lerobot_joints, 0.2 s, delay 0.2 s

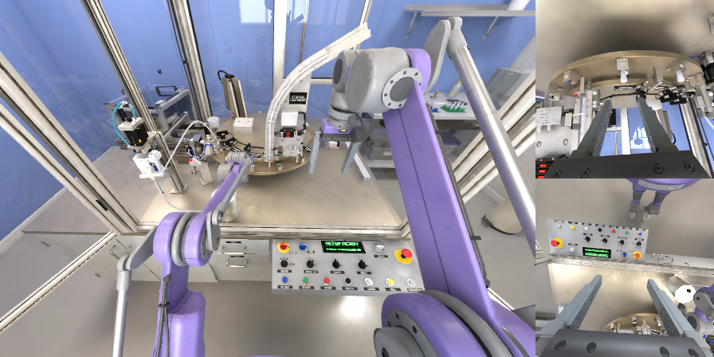R joints -3 9 55 0 85 3, 433 -156 491, 0 0 -100, 0 100 0, 80. L joints -4 41 105 3 31 -4, 816 115 237, 81 -8 -57, 10 99 0, 45. Torso joints 328. Camera 40 2 815, 74 1 -68, 2 -100 0
{"right_j1.pos": -2.8, "right_j2.pos": 9.3, "right_j3.pos": 55.5, "right_j4.pos": -0.2, "right_j5.pos": 85.4, "right_j6.pos": 2.8, "right_grip.pos": 100, "left_j1.pos": -3.8, "left_j2.pos": 41.4, "left_j3.pos": 104.6, "left_j4.pos": 2.9, "left_j5.pos": 30.7, "left_j6.pos": -4.2, "left_grip.pos": 57, "t1.pos": 328.3}

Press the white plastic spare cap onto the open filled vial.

{"done": true}
